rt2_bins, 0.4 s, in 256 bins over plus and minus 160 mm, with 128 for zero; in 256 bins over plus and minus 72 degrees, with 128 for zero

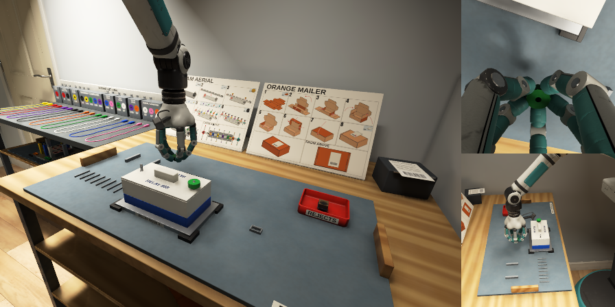R 697 27 84, 0 0 -100, 74 67 0, 19, tips 0 -19 146, 17 -6 146, 10 14 146, -10 14 146, -16 -6 146. Base. Camera 166 -254 338, 90 21 -38, 25 -97 5

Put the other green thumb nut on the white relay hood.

0 96 135 158 128 128 203 248 128 128 128 128 128 128 128 128 128 128 128 128 128 128 128 128 128 128
